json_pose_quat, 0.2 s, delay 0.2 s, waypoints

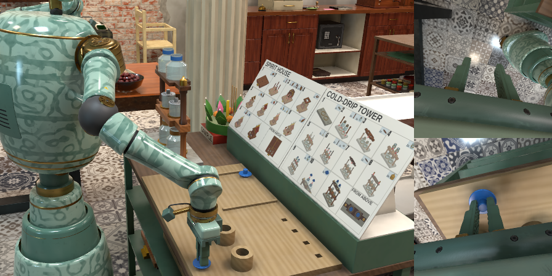R 3 -690 801, 1 0 -100, 45 89 0, 14. L 372 398 1085, 0 0 -100, -41 -91 0, 41. Base. Camera -728 -1352 1520, 69 62 -37, 68 -74 2
{"right": {"position": [0.003, -0.690, 0.801], "rotation": [0.004, 0.233, 0.972, 0.000], "gripper": 0.014}, "left": {"position": [0.372, 0.398, 1.085], "rotation": [0.001, 0.978, -0.209, 0.000], "gripper": 0.041}, "base": [0.000, 0.000, 0.000]}

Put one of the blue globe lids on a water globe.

{"right": {"position": [0.012, -0.679, 0.821], "rotation": [0.004, 0.233, 0.973, 0.000], "gripper": 0.007}, "left": {"position": [0.372, 0.397, 1.086]}, "base": [0.000, 0.001, 0.000]}
